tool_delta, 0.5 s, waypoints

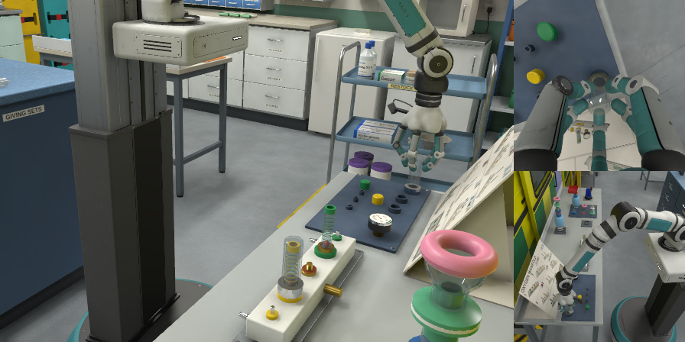R 419 434 1167, 0 100 0, 96 0 -28, 35, tips 0 -25 147, 25 -8 147, 15 21 147, -15 20 147, -24 -8 147. Base. Camera 515, 2 38 93, 100 -4 0

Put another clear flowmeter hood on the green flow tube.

R500500500500500501477t500507499i491503499m495493499r505493498l510504499 B500500500
